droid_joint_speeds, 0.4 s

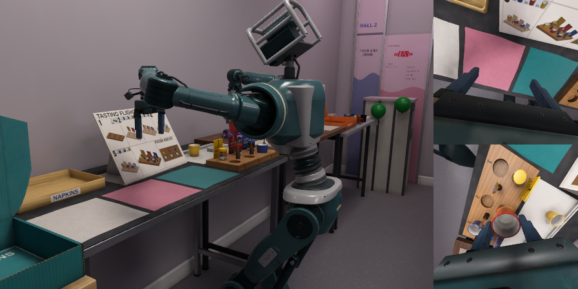R joints 111 60 -94 119 -73 97 -66, 378 -242 1037, 0 1 -100, 82 58 0, 57. L joints 110 55 -96 101 -76 98 -133, 452 268 1043, 0 0 -100, 0 -100 0, 110. Torso joints 365. Base. Camera -446 1303 1263, 50 -84 -19, -86 -51 0

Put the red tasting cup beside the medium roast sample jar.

[0.08, 0.35, 0.04, 0.45, 0.09, 0.05, 0.13, 0.51, 0.00, 0.00, 0.00, 0.00, 0.00, 0.00, 0.00, 0.00, 0.000, 0.000, 0.000, 0.000]
